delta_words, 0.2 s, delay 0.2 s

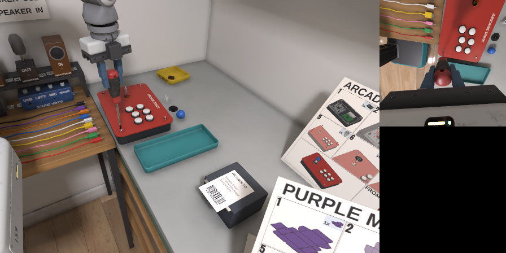R -193 325 577, 0 100 1, 71 -1 71, 31. Base. Camera 554, 4 63 77, 100 -6 0

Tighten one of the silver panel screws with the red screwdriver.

R near 1 ccw 54 close 9 B500500500
